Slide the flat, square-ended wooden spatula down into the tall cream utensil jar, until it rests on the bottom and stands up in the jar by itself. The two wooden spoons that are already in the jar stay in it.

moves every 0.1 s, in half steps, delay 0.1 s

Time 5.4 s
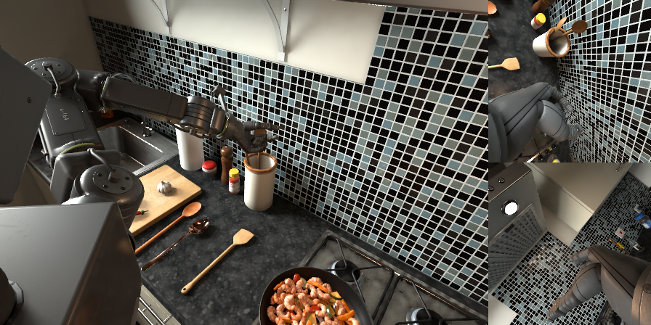C536 R575573258503485599600496497081t513490603i518589604m503590605r489590602l476588586e503637199 L520594403600494500495407463015t513481604i513443605m505463563r492466556l482467550e404558387

L445600463438500509500t500502501i500496501e559388480
L445598461440496510500m500500501l501500501e594376489
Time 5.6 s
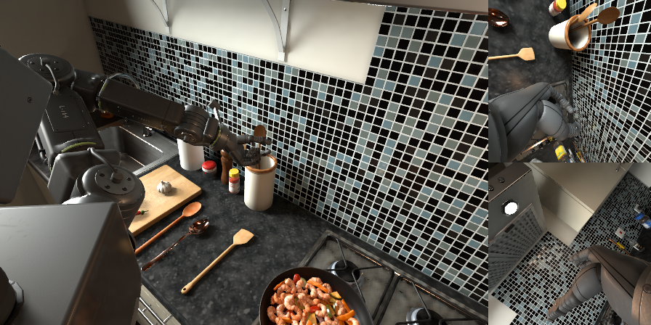C536 R575573258503485599600496497081t513490603i518589604m503590605r489590602l476588586e503637199 L516603400600496499495402481011t513477604i513445605m505463562r492466555l482467550e403554385

L442596457439494512500e605404501
L443596455440492515500i499498500e594446515
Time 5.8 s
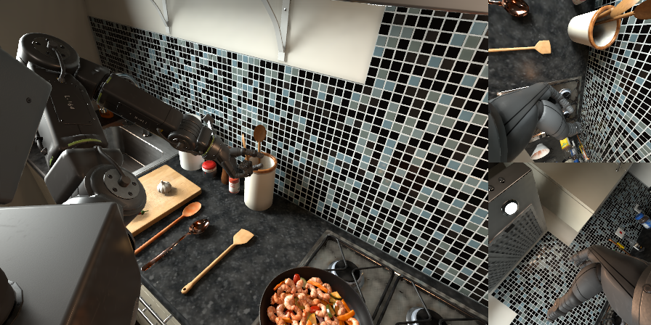C536 R575573258503485599600496496081t513490603i518589604m503590605r489590602l476588586e503637199 L511612397600498501498400499012t513478604i513444605m505463562r492467555l482467550e410544384

L442592454438488517500
L440590453440486518500
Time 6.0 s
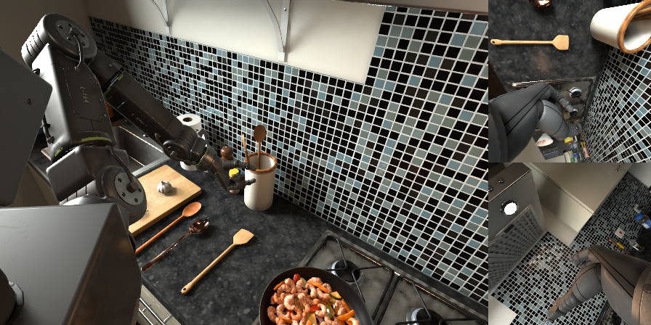C536 R576573257503485599600496496081t513490603i518589604m503590605r489590602l476588586e503638199 L507621394600502503501402517013t513479605i513442605m505463563r492466555l482467550e418538385

L441586451443482517500
L443582452444478515500
